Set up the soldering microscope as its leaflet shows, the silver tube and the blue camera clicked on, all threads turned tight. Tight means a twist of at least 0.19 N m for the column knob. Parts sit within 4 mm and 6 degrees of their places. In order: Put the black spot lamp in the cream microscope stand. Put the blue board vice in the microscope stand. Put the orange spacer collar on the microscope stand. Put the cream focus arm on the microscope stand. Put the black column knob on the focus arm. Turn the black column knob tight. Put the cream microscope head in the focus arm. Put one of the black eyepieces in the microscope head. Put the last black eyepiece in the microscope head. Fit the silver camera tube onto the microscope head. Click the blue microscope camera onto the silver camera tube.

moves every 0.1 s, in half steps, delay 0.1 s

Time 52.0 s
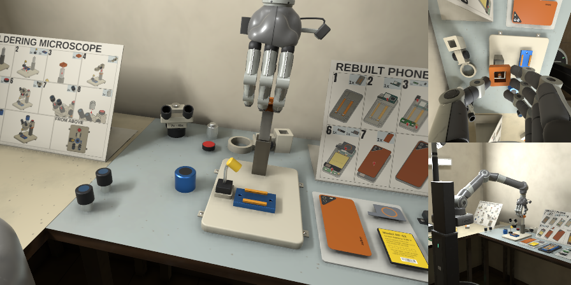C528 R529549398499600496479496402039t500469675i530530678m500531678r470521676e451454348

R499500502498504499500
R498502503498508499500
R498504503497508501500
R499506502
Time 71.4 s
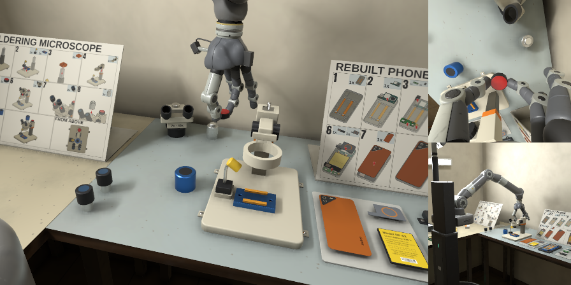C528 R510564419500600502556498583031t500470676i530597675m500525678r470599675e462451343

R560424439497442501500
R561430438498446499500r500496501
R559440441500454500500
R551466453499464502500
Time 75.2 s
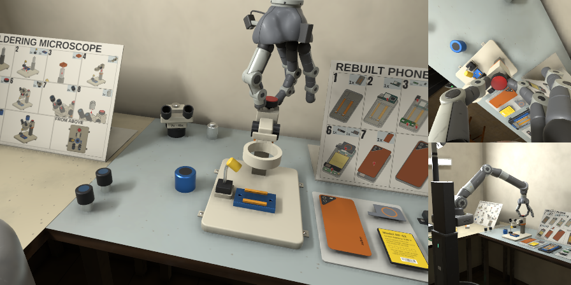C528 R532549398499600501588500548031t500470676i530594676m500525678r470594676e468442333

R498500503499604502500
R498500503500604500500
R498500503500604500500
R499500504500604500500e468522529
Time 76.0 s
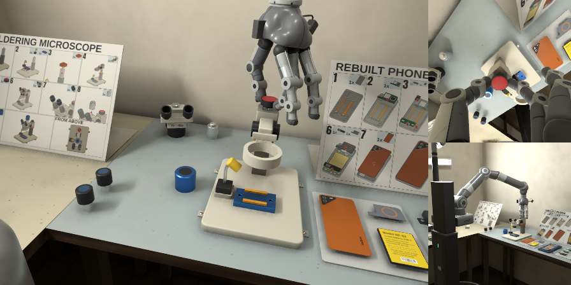C528 R532549398500600501545501411031t500471676i530594676m500526678r470594676e455449343

R502500504500604500500
R502500501500604500500
R502500501500604500500
R502500501500602500500
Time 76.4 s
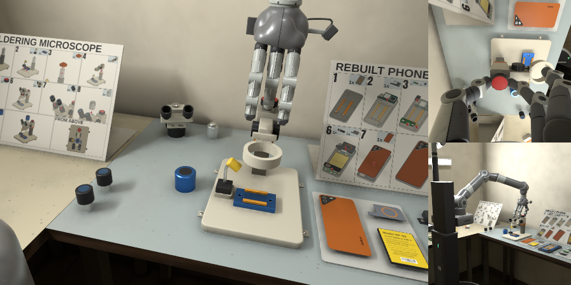C528 R532549398499600501468500405031t500472676i530594676m500526678r470594676e450456349

R502500501500602500500
R503500499499604502500
R502498501499596502500
R502498501500558500500
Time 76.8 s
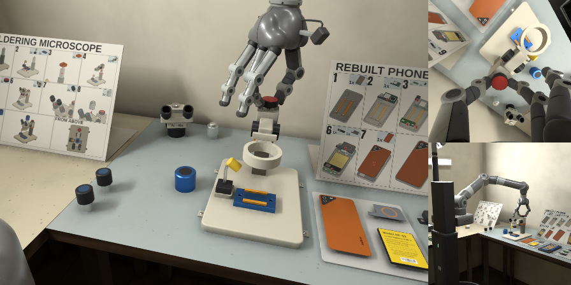C528 R532549398499600501410500457031t500472676i530594676m500526678r470594676e445465355

R500500500500520500500
hold
hold
R500498500500494500500t500508498m500485496
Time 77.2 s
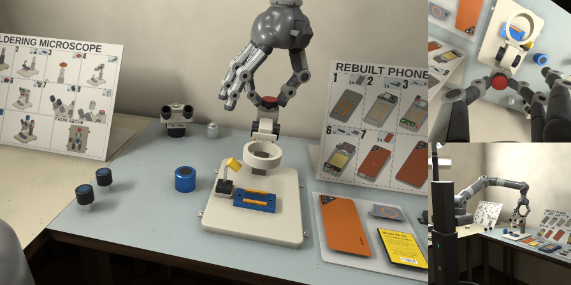C528 R532549398499600501401499483031t500472676i530594676m500526678r470594676e444468356

R500500500500486500500t500503499m500495499
R501500498501460498500t500499500m500501500e502490494
R501500498501432498500t500498500m500502500
R500502500498408499500t500497500m500503500
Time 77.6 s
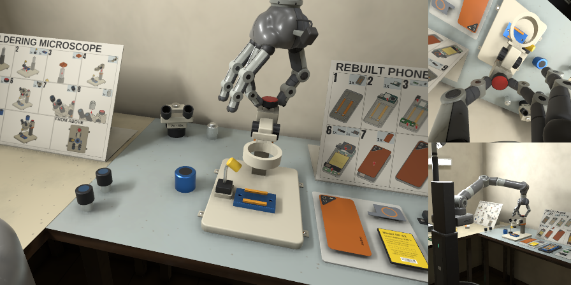C528 R532549398499600501405500468034t500471676i530594676m500528678r470594676e444467356

R500502500498394499500t500496500m500504500
R500500500500388500500t500495500i500513493m500505500r500514493
R498500499500386500500i500522488m500503500r500517491
R501500498501386498500r500521488
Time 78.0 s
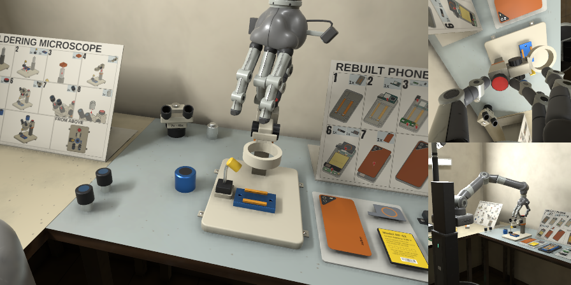C528 R532550398500600500446500416040t500468676i530594676m500531678r470595676e449458350

R500502500500388500500i500513492r500515490
R500500500500388500500i500511492r500512491
R500500500502386501500r500508493
R498498499502388501500i500506495
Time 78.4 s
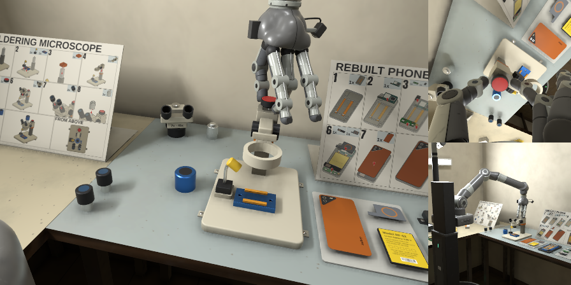C528 R532550398500600500530500405046t500464676i530617663m500533678r470618663e455450344

R500498500500388500500
R500500500500388500500
R500500500500388500500r500501499
R500500500500390500500
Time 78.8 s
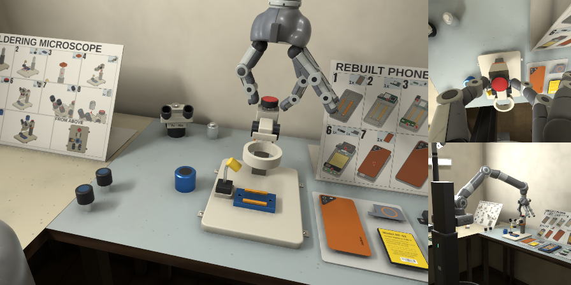C528 R532550398500600500596500473046t500464676i530624657m500533678r470624657e462445338

R500500500500392500500
R500500500500392500500
R500498500502392501500
R500498500500392500500
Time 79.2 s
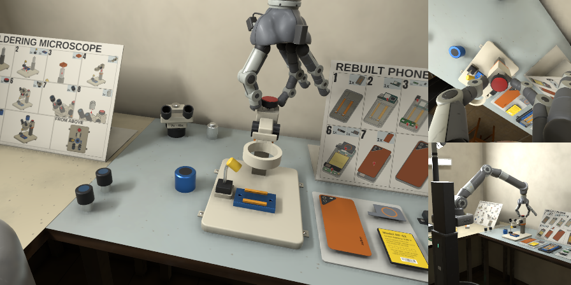C528 R532550398500600500589500545046t500464676i530624657m500533678r470625657e468442333

R501500498500394500500
R498500499500394500500e521496487
R500500500500392500500
R500500500500392500500
